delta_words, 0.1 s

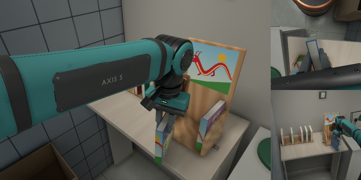R 63 393 387, -4 100 -3, -89 -2 46, 22. Base. Camera 1350, -3 55 83, 100 6 0

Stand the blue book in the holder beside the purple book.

R right 31 down 9 near 29 tipnear 1 cw 16 tipright 1 close 22 B500500500
